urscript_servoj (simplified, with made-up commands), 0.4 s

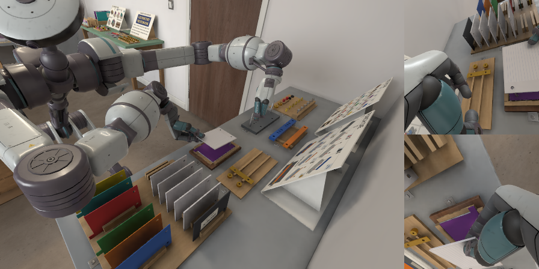R joints 124 0 -94 121 -137 89 101, 566 298 80, 90 41 -17, -20 3 -98, 0, tips 21 48 152, 25 65 155, 9 56 79. L joints 130 75 -81 87 120 -81 -54, 713 488 161, 0 0 -100, -38 93 0, 12, tips 24 -35 133, 26 -81 135, 8 -54 93. Torso joints 273. Base. Camera 948 -196 584, -47 63 -62, 77 64 6
right: servoj([2.1718, -0.0031, -1.6349, 2.1054, -2.3963, 1.5499, 1.7659])
right: rq_move(255)
right: set_thumb([0.021, 0.048, 0.152])
right: set_index([0.025, 0.065, 0.155])
right: set_middle([0.009, 0.056, 0.079])
left: servoj([2.2686, 1.3035, -1.4099, 1.5264, 2.0989, -1.4056, -0.9468])
left: rq_move(229)
left: set_thumb([0.024, -0.035, 0.133])
left: set_index([0.026, -0.081, 0.135])
left: set_middle([0.008, -0.054, 0.093])
set_torso([0.273])
set_base([0.000, 0.000, 0.0000])

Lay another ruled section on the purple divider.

right: servoj([2.1619, -0.0063, -1.6513, 2.1030, -2.4208, 1.5479, 1.7712])
right: rq_move(254)
right: set_thumb([0.031, 0.068, 0.144])
right: set_index([0.028, 0.046, 0.147])
right: set_middle([0.009, 0.056, 0.078])
left: set_middle([0.008, -0.055, 0.092])
set_base([0.000, 0.000, 0.0001])
